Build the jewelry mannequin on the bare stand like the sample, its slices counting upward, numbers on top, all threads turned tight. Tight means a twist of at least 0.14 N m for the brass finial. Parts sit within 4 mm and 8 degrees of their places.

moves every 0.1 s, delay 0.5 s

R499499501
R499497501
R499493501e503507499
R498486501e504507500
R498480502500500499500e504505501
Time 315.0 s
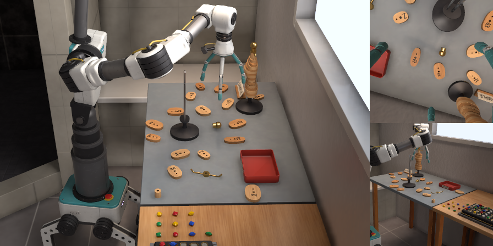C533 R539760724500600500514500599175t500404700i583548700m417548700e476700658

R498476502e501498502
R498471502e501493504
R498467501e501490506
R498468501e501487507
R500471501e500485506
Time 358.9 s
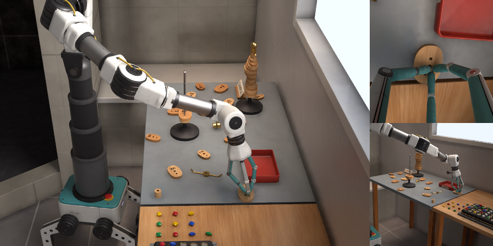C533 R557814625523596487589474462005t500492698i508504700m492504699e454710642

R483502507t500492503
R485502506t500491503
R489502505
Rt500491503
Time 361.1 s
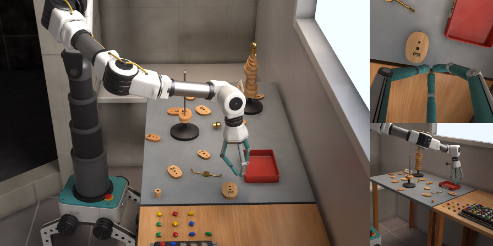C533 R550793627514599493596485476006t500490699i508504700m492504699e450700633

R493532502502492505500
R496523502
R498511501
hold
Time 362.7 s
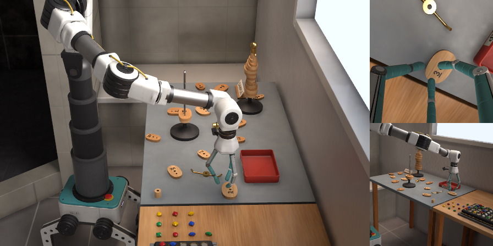C533 R537806629499600500600501498036t500476701i521512701m478513701e450704635

Ri509505498
hold
hold
hold
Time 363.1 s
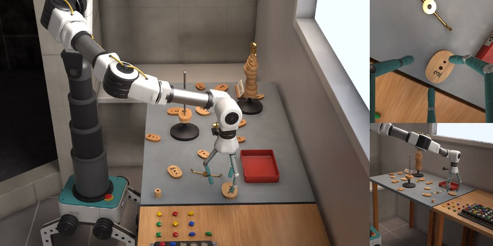C533 R537806629499600500600501498088t500450702i543525702m456526702e450704635

R498503502
R497508502
R495517502500499500500
R495521502
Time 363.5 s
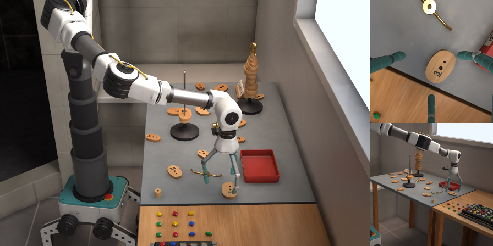C533 R537806629499600500600501498112t500438700i554531699m446531700e450704635

R495521503
R497516503
R498509501
hold
hold
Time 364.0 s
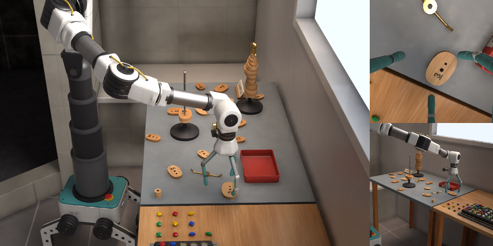C533 R537809629499600500600501498112t500438700i554531699m446531700e450706635

hold
Ri488493500m511494500
hold
Ri491495500
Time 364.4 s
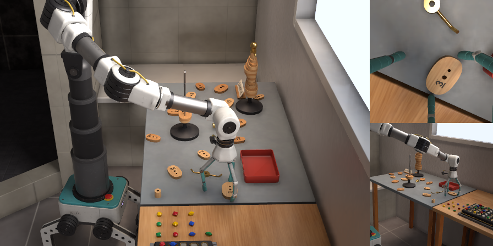C533 R536816630499600500600501499112t500438700i554531699m446531700e450709637

Ri491496500m509496500
Ri486496500m514494499
Ri482495499m518494498
Ri479496498m520495498
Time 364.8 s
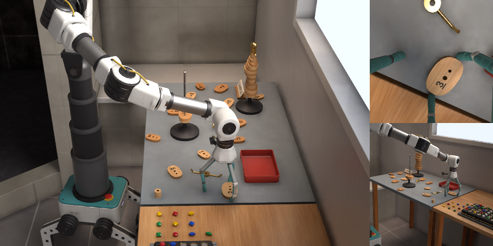C533 R536817630499600500600501499102t500438700i548526700m452527700e450709637

Ri477497498m523496498
Ri475498498m525498498
hold
hold
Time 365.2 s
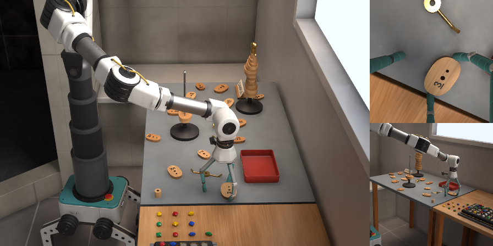C533 R536817630499600500600501499099t500438700i547524700m453524700e450709637

R498492503e500494498
R497485505500498500500
R493471511500491499500
R489461518500482500500
R485452525500473500500
R483448529500466500500
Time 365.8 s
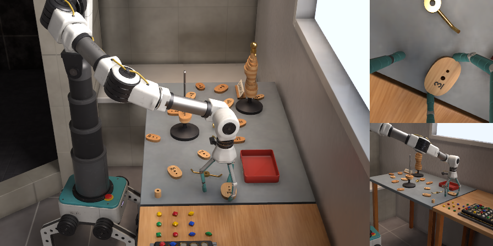C533 R536817630499600500600501499099t500438700i546525700m453525700e450709637

R482450530500463500500
R482452530500462500500e487478485
R482456529500462501500e491479489
R483458528500462501500
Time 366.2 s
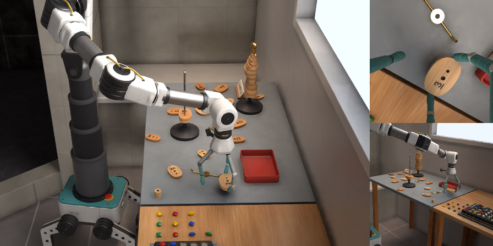C533 R534807634500600500599500512099t500438700i546526700m453525700e447704632

R484461528501462501500
R484462528501462500500
R484464527500462500500
R484464528500462500500
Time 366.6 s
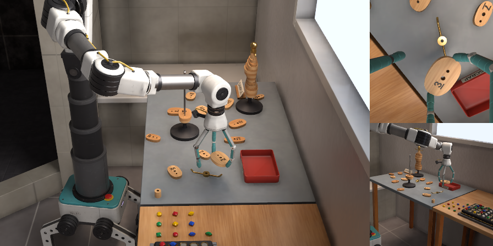C533 R528790644501600499584500554099t500438700i546526700m453525700e440697625

R483466528500462501500
R483467529500462501500e498485497
R484469530500462500500
R483470531500462500500
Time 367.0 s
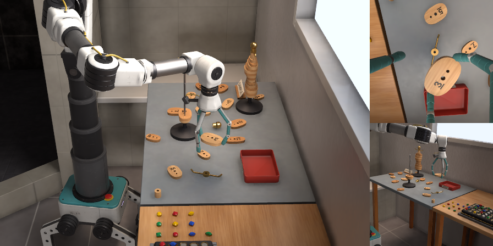C533 R523776653501600500551500586099t500438700i546526700m453525700e437690622

R483472532500463500500
R483473534500463501500
R484474536500462501500
R484475538500462501500
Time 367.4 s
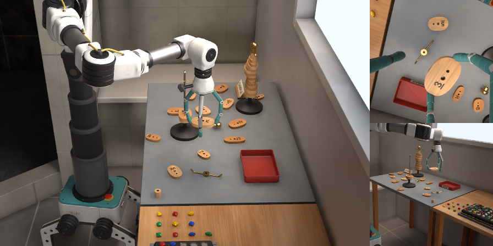C533 R516764664501600500501500600099t500438700i546526700m453525700e435685620

R484477540500462500500
R484478542500462500500e512490507
R485479545500462500500
R485480547499462500500
